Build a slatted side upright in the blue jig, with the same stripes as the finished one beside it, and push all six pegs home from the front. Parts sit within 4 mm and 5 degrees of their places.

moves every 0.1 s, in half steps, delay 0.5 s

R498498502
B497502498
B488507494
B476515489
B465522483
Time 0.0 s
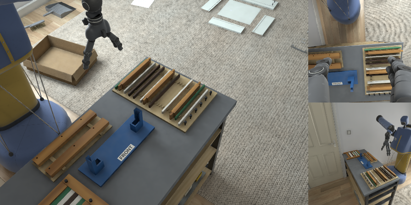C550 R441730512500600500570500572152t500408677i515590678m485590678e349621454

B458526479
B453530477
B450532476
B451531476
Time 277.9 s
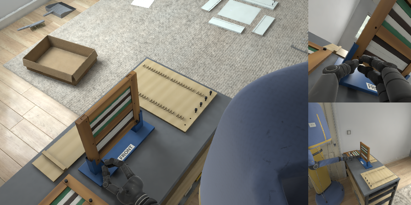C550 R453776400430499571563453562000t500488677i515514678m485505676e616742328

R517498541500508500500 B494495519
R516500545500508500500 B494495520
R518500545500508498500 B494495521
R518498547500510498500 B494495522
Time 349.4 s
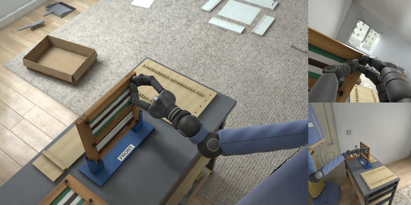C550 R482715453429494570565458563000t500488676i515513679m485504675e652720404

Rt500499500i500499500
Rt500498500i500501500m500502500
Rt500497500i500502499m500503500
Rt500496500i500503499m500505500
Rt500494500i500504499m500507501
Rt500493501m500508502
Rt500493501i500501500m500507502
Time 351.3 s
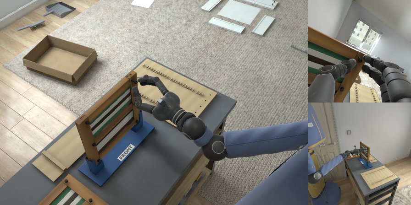C550 R486715450429495570565458563015t500479677i515518678m485517678e655720403

hold
hold
hold
R516490503
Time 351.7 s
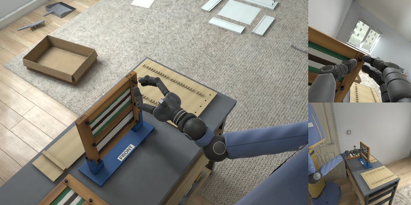C550 R487715449429494570565458563014t500481677i515518678m485517678e656720403

R530482509
R524482511
R510488506
R500494506
R492496504e496494512
R490496502
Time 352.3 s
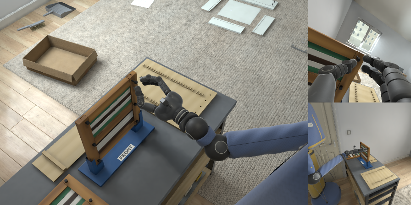C550 R489714450429495570565458563014t500481677i515518678m485517678e657720403

R492496500
R492494500
R490494500
R488496502
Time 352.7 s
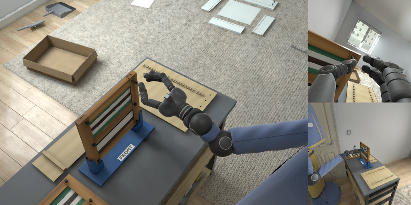C550 R491712452429494570565458563014t500481677i515518678m485517678e661718404

R488498504
R488498504
R492498502
R496498500
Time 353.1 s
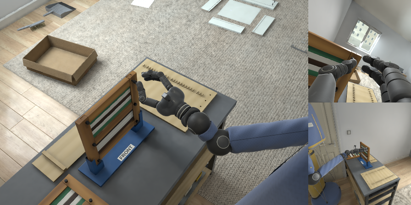C550 R489711453429494570565458563014t500481677i515518678m485517678e659718405

hold
hold
R504498494
R513498486
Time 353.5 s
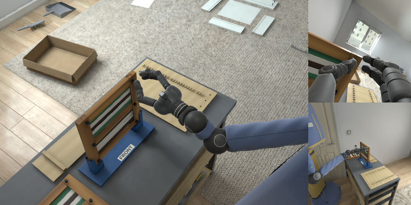C550 R487711454429494570565458563014t500481677i515518678m485517678e657718406

R525500475e526500493
R533502463498500502500t500496500i500504500m500505500e534500489
R528520447494498506500t500487500i500513500m500513500e531510475
R515540432488494510500t500480500i500520500m500521500e523518463
R503552426484494511500t500475500i500525500m500526500e516522459
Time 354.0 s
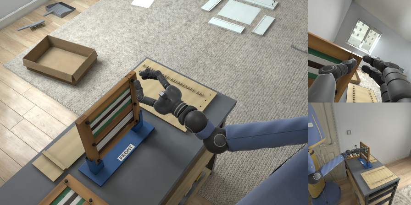C550 R487711454429494570565458563014t500481677i515518678m485517678e657718406

R497560424482492511500t500473500i500528500m500528500
R493560426482492511500t500472500i500528500m500528500
R495558426482492511500t500475499i500529499m500528500
R495560422481492513500t500474500i500525500m500523500e507520460
